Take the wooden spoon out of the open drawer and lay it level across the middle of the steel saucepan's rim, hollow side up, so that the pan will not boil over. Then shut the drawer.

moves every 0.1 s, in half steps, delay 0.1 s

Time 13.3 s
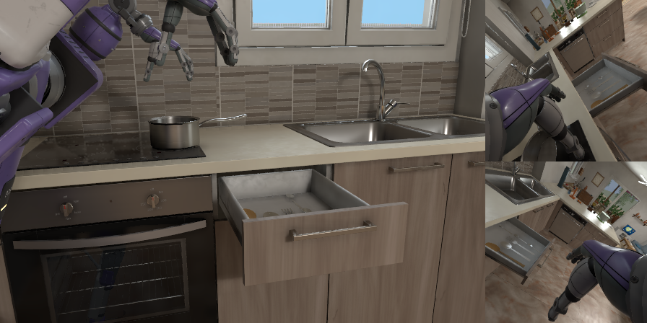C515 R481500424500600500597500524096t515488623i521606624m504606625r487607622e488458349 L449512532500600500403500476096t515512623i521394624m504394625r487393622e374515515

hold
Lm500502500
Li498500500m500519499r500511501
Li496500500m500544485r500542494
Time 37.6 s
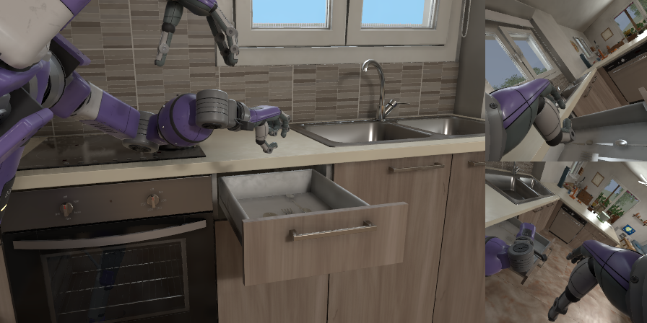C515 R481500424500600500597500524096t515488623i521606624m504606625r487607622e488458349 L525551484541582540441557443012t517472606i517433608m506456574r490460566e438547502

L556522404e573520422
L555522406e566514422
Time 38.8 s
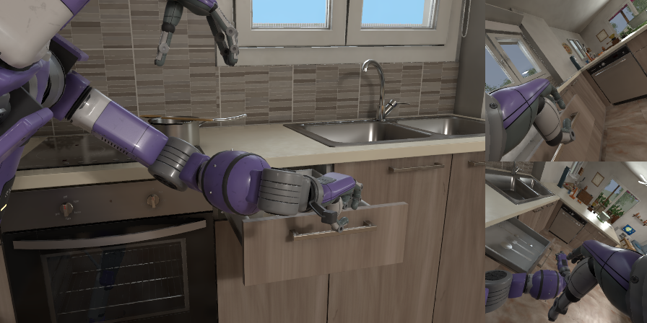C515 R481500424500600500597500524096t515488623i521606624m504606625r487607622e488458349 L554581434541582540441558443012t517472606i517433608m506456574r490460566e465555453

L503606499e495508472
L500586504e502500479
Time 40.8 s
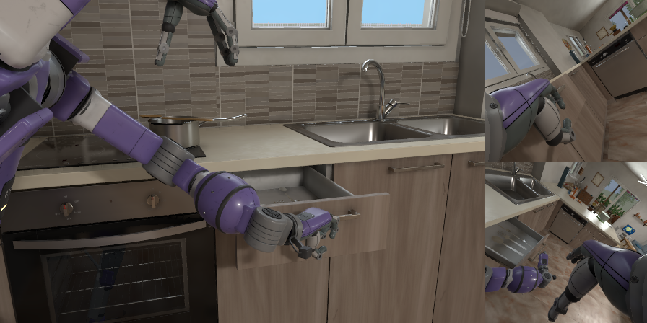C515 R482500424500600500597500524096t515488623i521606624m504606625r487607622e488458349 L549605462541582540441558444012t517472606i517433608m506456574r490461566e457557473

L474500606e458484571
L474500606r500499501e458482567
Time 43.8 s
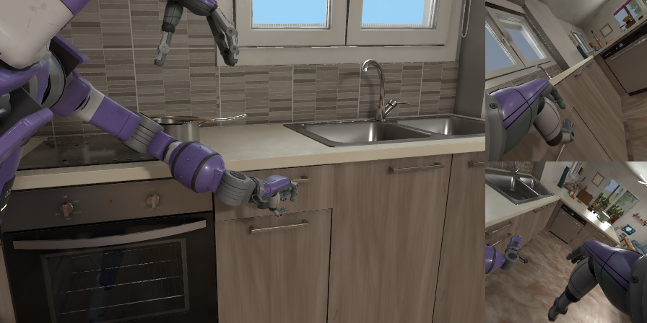C515 R481500424500600500597500524096t515488623i521606624m504606625r487607622e488458349 L532601508541582540441558443012t517472606i517433608m506456574r489459566e434546504

hold
L501500503
L499504522
L499510543
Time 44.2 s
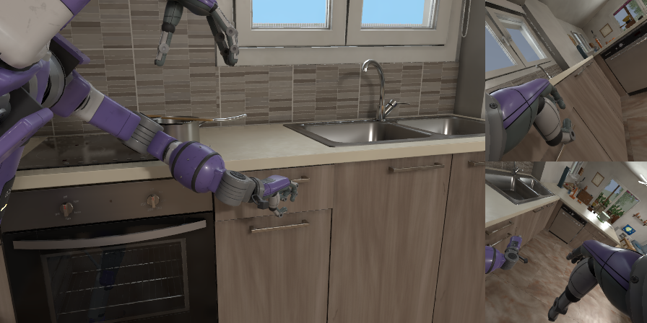C515 R481500424500600500597500524096t515488623i521606624m504606625r487607622e488458349 L532601508541582540441557443012t517472606i517433608m506456574r489459566e434546504

L497514564
L497516573e491488511
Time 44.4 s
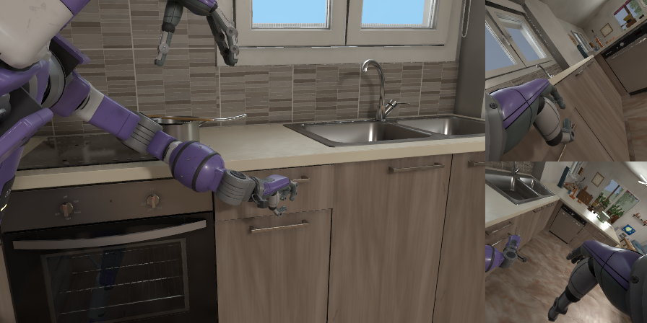C515 R481500424500600500597500524096t515488623i521606624m504606625r487607622e488458349 L532601512541582540441558443012t517472606i517433608m506456574r489459566e433546505

L496516575e493486510
L497512568
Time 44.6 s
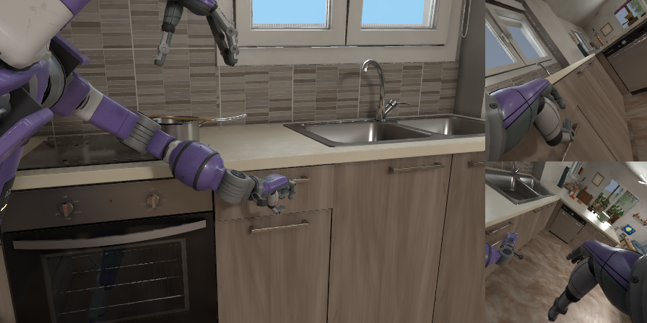C515 R481500424500600500597500524096t515488623i521606624m504606625r487607622e488458349 L532603520541582540441557443012t517472606i517433608m506456574r489459566e432545506

L498508551
L498506536
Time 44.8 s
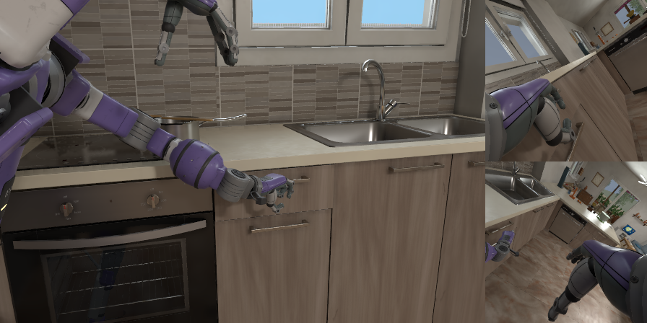C515 R481500424500600500597500524096t515488623i521606624m504606625r487607622e488458349 L531605527541582540441557443012t517472606i517433608m506456574r489459566e431544507

L499504523
L497502518
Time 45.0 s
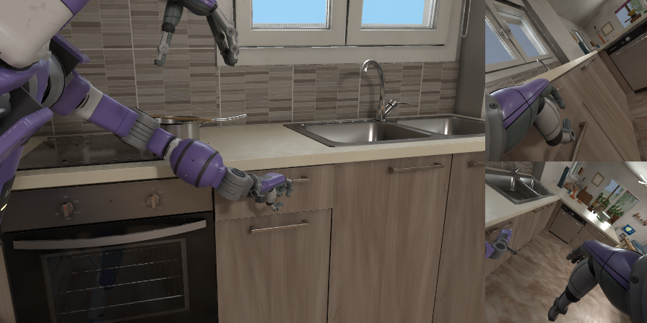C515 R481500424500600500597500524096t515488623i521606624m504606625r487607622e488458349 L531605531541582540441557443012t517472606i517433608m506456574r489459566e431544507

L496500515
L496500514
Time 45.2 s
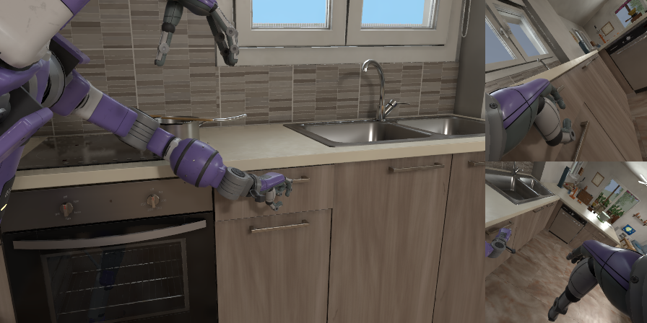C515 R481500424500600500597500524096t515488623i521606624m504606625r487607622e488458349 L531606533541582540441557443012t517472606i517433608m506456574r489459566e431544507

L496500514r501500500
L496500514
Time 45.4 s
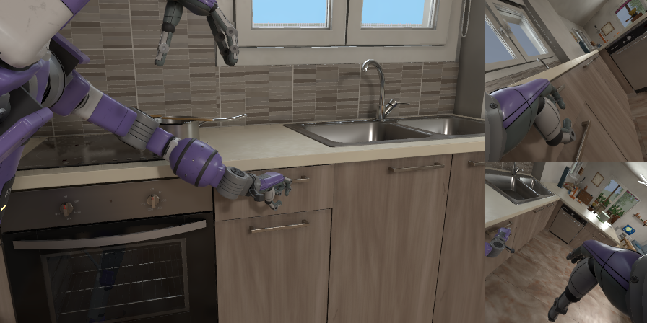C515 R481500424500600500597500524096t515488623i521606624m504606625r487607622e488458349 L531606534541582540441557443012t517472606i517433608m506456574r489459566e430544507

hold
hold
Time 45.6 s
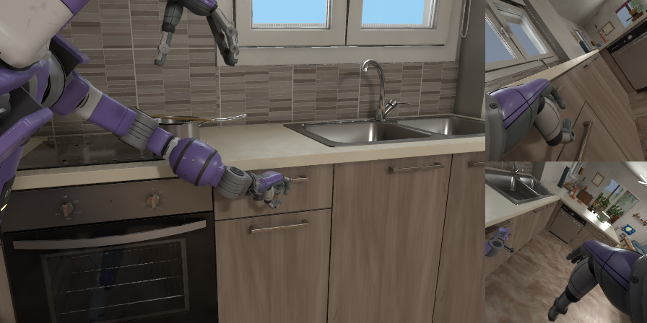C515 R481500424500600500597500524096t515488623i521606624m504606625r487607622e488458349 L530606536541582540441558443012t517472606i517433608m506456574r490459566e430544508

hold
L499500502
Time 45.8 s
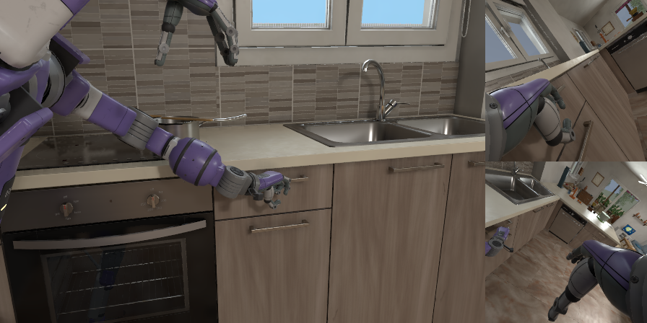C515 R481500424500600500597500524096t515488623i521606624m504606625r487607622e488458349 L530605536541582540441558443012t517472606i517433608m506456574r490459566e430544508

L498500504r500501501
L499500506
L499500508r499500501
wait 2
Lr500499501
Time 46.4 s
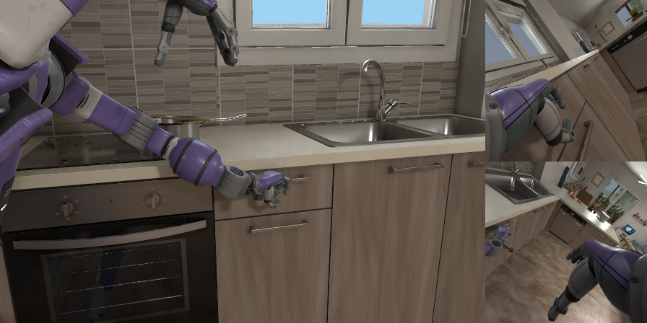C515 R481500424500600500597500524096t515488623i521606624m504606625r487607622e488458349 L530605537541582540441558444012t517472606i517433608m506456574r489461566e430544508

hold
L499500502
L500496485
L501492461r501499501
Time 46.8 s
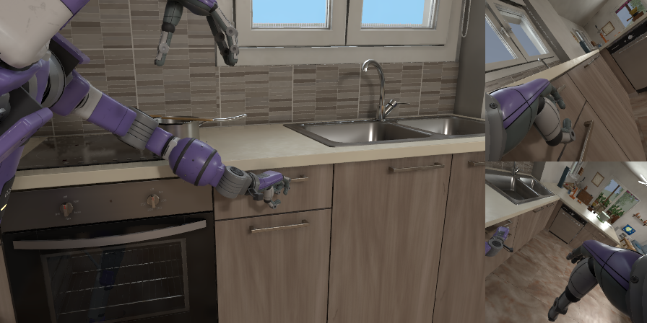C515 R481500424500600500597500524096t515488623i521606624m504606625r487607622e488458349 L530605537541582540441558444012t517472606i517433608m506456574r489460566e430544508

L503488436e504498502
L503486423e508500497
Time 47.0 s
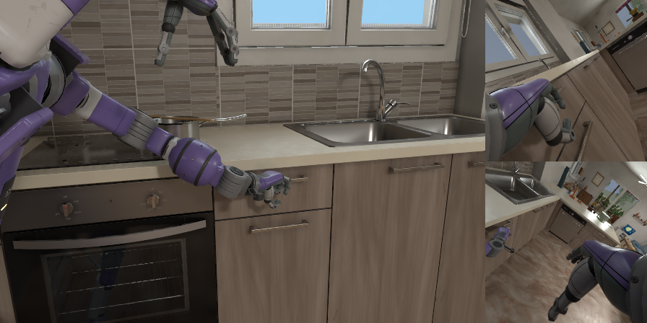C515 R481500424500600500597500524096t515488623i521606624m504606625r487607622e488458349 L530605533541582540441558443012t517472606i517433608m506456574r490460567e430544508

L503484421r500500499e509504493
L505486428e510506491
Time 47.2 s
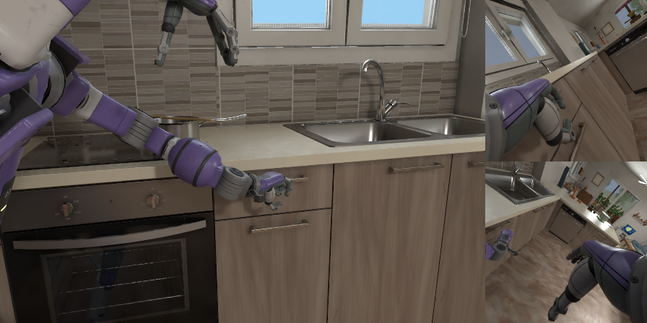C515 R481500424500600500597500524096t515488623i521606624m504606625r487607622e488458349 L530603525541582540441558443012t517472606i517433608m506456574r490460567e430544508

L505490439
L504492456
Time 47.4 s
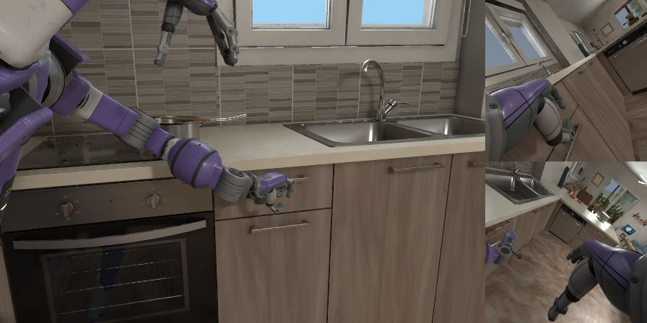C515 R481500424500600500597500524096t515488623i521606624m504606625r487607622e488458349 L531602518542582540441558443012t517472606i517433608m506456574r490460566e431544507

L502496475
hold
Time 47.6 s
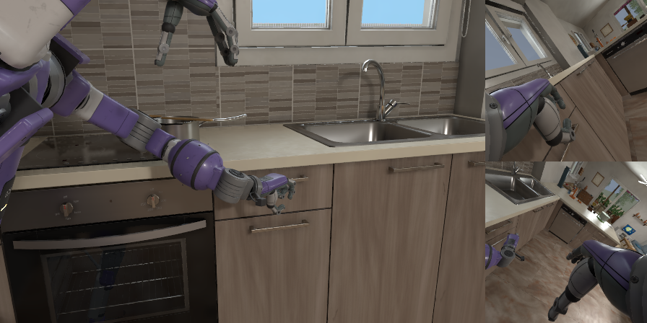C515 R481500424500600500597500524096t515488623i521606624m504606625r487607622e488458349 L531601513541582540441558443012t517472606i517433608m506456574r490460566e432545506

hold
hold
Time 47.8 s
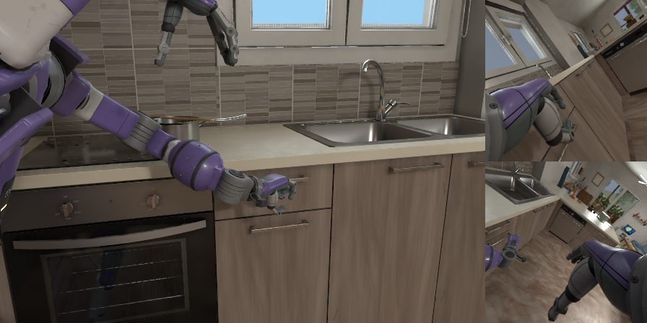C515 R481500424500600500597500524096t515488623i521606624m504606625r487607622e488458349 L531601512541582540441558443012t517472606i517433608m506456574r490460566e432545506

hold
hold
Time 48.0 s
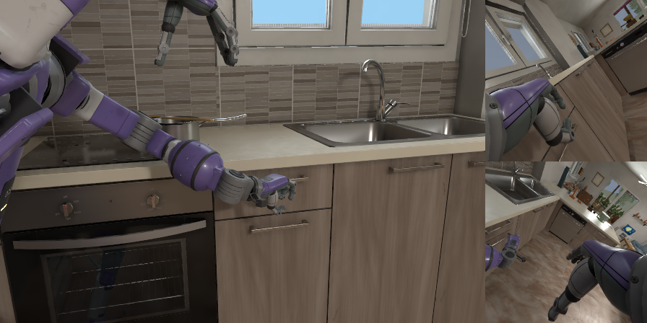C515 R481500424500600500597500524096t515488623i521606624m504606625r487607622e488458349 L531601512541582540441558443012t517472606i517433608m506456574r490460566e432545506

hold
hold
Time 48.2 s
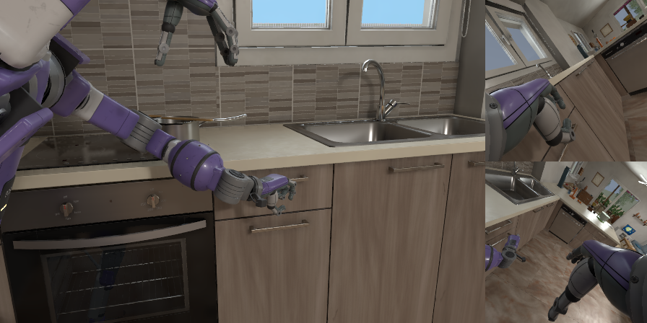C515 R481500424500600500597500524096t515488623i521606624m504606625r487607622e488458349 L531601512541582540441558443012t517472606i517433608m506456574r490460566e432545506

hold
hold
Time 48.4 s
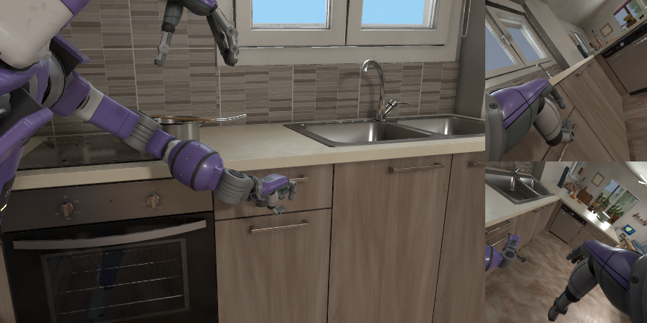C515 R481500424500600500597500524096t515488623i521606624m504606625r487607622e488458349 L531601512541582540441557443012t517472606i517433608m506456574r490460566e432545506

done
